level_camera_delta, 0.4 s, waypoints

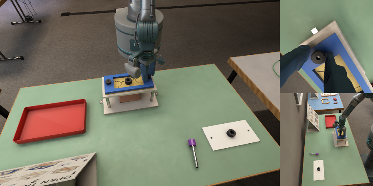R 33 537 543, 1 100 -1, -63 0 -77, 38. Base. Camera 695, 1 77 64, 100 -1 0

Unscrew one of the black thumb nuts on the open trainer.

R496500511500573500500 B500500500
